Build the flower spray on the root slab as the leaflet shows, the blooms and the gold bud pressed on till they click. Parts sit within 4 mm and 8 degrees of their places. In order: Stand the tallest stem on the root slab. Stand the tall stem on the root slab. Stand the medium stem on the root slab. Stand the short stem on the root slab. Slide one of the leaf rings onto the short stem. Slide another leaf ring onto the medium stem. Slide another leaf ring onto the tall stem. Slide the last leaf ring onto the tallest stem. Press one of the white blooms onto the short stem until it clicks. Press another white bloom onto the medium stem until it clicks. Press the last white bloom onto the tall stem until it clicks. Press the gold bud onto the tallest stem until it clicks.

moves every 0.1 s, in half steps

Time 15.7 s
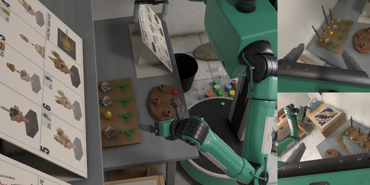C553 R501750529486550415408526531110e488784643 L500784432435555553576544548110e594827398

R502498502 L502498502
R502496502 L502494502
R502486500e500490500 L502486500e498488500
R502474500e500478500 L502474500e500476502
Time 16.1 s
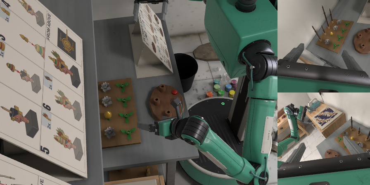C553 R500748529486550415408526531110e488782643 L500782432435555553576544548110e594825398

R504464503e502468500 L504464501e500464502
R504456503e500460500 L504454503e498458500
R502446502e497452495 L502446502e492450497
R502448500e497454495 L502448502e492452497
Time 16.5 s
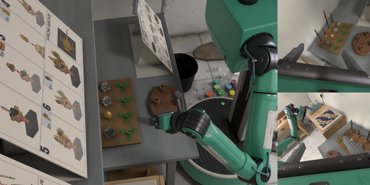C553 R500738529486550415408526531110e488773642 L500772432435555553576544548110e593816397

R502454500e498458498 L502454500e496458499
R504458503e500462500 L502458500e498460500
R504460503e502464500 L502460502e500462502
R502456502e500460500 L502456502e498458502
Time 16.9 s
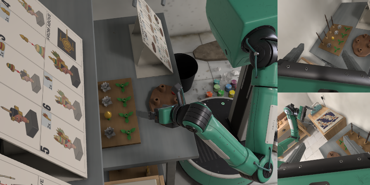C553 R501729529486550415408526531110e487764642 L500763432435555553576544548110e593807397

R502456502e500460500 L502454502e498456500
R504456501e500460500 L502456500e498458500
R504458501e500460500 L502458500e498460502
R502460502e500462500 L504458503e498460502
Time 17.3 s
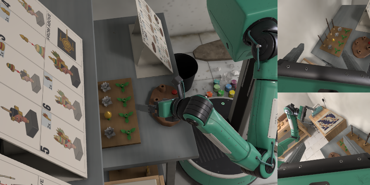C553 R501719529486550415408526531110e487754642 L500754432435555553576544548110e593798397

R502460502e502464500 L504460503e500460502
R502456502e500460500 L502456502e500458500
R504456501e500460500 L502456502e498458500
R504460501e500462500 L502458500e498460502
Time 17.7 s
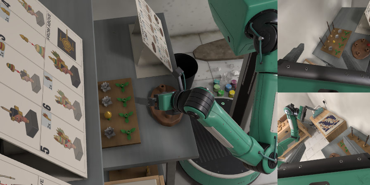C553 R501710529486550415408526531110e487745642 L500744432435555553576544548110e593789397

R502462502e502464500 L502462500e499462504
R502470502e505472505 L502470502e503468505
R502480502e504482503 L504480503e504478503
hold
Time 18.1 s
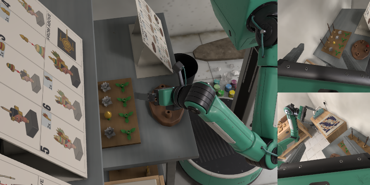C553 R501705529486550415408526530110e488739643 L500739432435555553576544548110e594782398

hold
hold
hold
hold
hold
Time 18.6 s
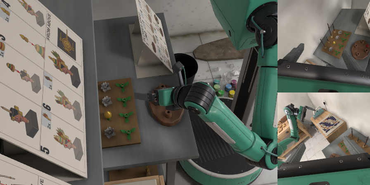C553 R500705529486550415408526531110e488739643 L500739432435555553576544548110e594782398

R506498499500498500500
R513500494500492500500e500498502
R522500490500486500500e499494504
R531500487498480500500e500494500
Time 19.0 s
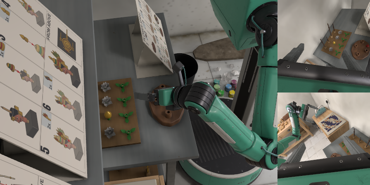C553 R503705528491550414407526525110e488738643 L500739432435555553576544548110e594782398

R542500481498472498500e496494497
R549498478496466497500e496490497
R555494475493464495500e496486499
R557490476489462494500e496488499
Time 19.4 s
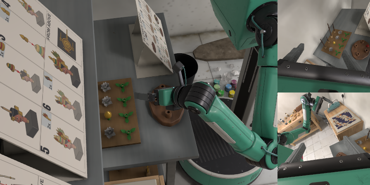C553 R513705523513548413404529502110e487735642 L500739432435555553576544548110e594782398

R557484476485460491500e496484499
R555476475480462486500e498480502
R549468476477466484500e496480497
R537460474473472481500e496478499
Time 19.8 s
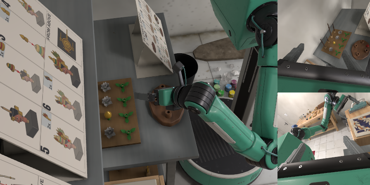C553 R524701517541533415411535471110e486730642 L500739432435555553576544548110e594782398

R519454471469480478500e496478497
R500452467466490476500e498478500
R476454463466502474500e498478498 L502498502
R451458459470514474500e498474500
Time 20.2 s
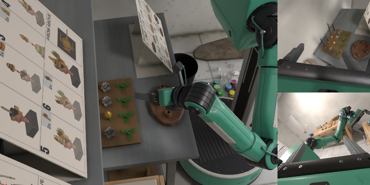C553 R524691509552504414421541455110e486724642 L500739432435555553576544548110e594782398

R425472454474526475500e500470500 Le496500501
R403490454482538478500e502470502 Le497500504
R380512458491550482500e502472502 Le497500504
R364538465501556484500e503472505
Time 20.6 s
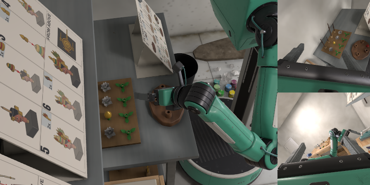C553 R503689498526485405418549470110e486717642 L500739432435555553576544548110e594782398

R356564478512560488500e504472503
R351588493524562492500e504472501
R350614510536562494500e505466505
R364626532543556496500e506464501
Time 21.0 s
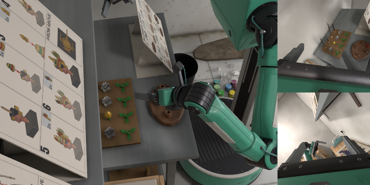C553 R471708495482500402418555516110e487711643 L500739432435555553576544548110e594782398

R381634552552550495500e506470503
R400640569558544494500e506472503
R422634583560536493500e506472501
R438630595561530489500e506472501
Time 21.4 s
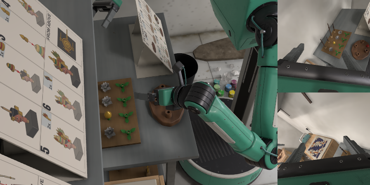C553 R447737509452539421433542561110e488706644 L500739432435555553576544548110e594782398

R458618598559524486500e504474499
R474602597555518486500e503480496
R489588594550512485500
R499574587544508483500
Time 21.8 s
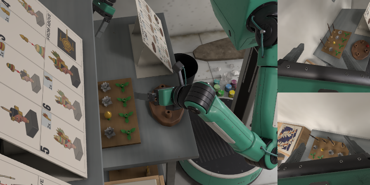C553 R440761530449571451446518582110e490701645 L500739432435555553576544548110e594782398

R505558576537506484500
R509546563531504485500
R509532550524502488500
R508522536518500491500e499488494
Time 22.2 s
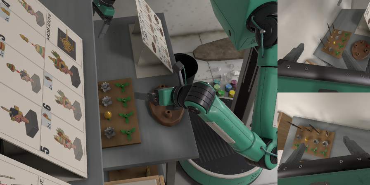C553 R441772544456585472449503586110e491699646 L500739432435555553576544548110e594782398

R506512521509500494500
R504502509
R503500505
hold
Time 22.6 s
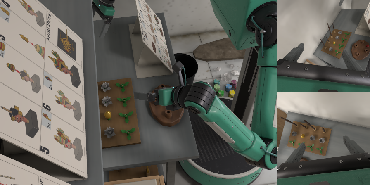C553 R442774547458587475449500586110e491698646 L500739432435555553576544548110e594782398

hold
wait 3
R504496501502500500500
hold
hold
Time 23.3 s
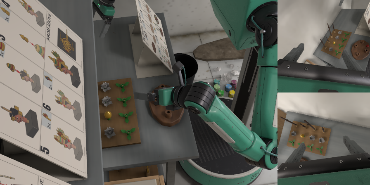C553 R442774547458588476450500586110e491698646 L500739432435555553576544548110e594782398

hold
R497508485
R492518466498500500491
R485532449
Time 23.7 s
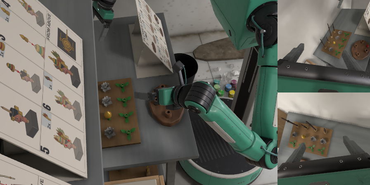C553 R440777542459588475450500586101e489699642 L500739432435555553576544548110e594782398

R478544439500502500463
R476550433
R476550431500500502462
R478552431
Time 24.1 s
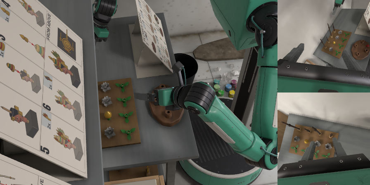C553 R435788527458588476450500587042e481704626 L500739432435555553576544548110e594782398

R477552435500500500490e474532418
R478552439e479532423
R481548446e485536436
R485538461498500502500e490534454
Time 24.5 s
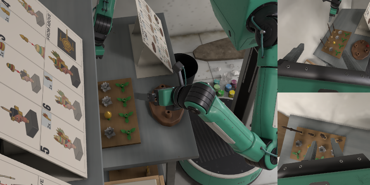C553 R430800514459588476450500587040e476711610 L500739432435555553576544548110e594782398

R490526478e494524466
R497512493
hold
hold
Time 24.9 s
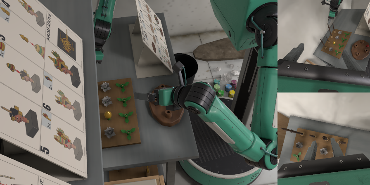C553 R429802512459588476450501587040e476714606 L500739432435555553576544548110e594782398

R502498502
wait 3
R501498504
hold
hold
